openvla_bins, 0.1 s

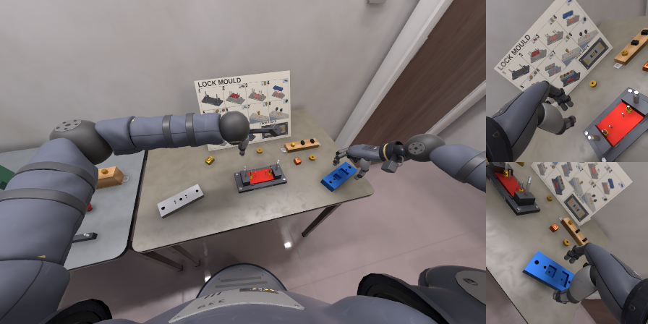R 397 27 620, 0 63 77, -57 -64 52, 70, tips 15 4 125, 24 89 126, 6 89 126, -10 40 66, -21 40 59. L -3 -45 591, 1 60 80, 0 80 -60, 17, tips 15 -30 124, 24 -63 126, 6 -63 125, -10 -40 66, -22 -39 59. Camera 565, 0 -63 -77

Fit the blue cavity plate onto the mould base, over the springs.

128 128 128 128 128 128 186 128 128 128 128 128 128 128 128 128 128 128 128 128 128 128 112 124 130 126 143 147 46 128 128 128 128 128 128 128 128 128 128 128 128 128 128 128
